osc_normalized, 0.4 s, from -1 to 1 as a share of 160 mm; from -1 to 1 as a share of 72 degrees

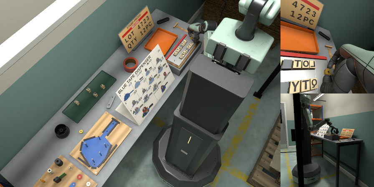R 490 352 939, 0 0 -100, 58 82 0, 9, tips 22 36 129, 24 77 129, 8 52 83, -13 49 74. Base. Camera -706 -65 2296, 40 30 -87, 57 -82 -2

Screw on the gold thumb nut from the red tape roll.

[0.007, 0.012, -0.002, -0.001, -0.001, 0.372, 0.81, 0.002, -0.007, 0.000, 0.000, 0.005, 0.006, 0.000, 0.001, 0.035, 0.000, 0.000, 0.024, 0.000, 0.000, 0.000]
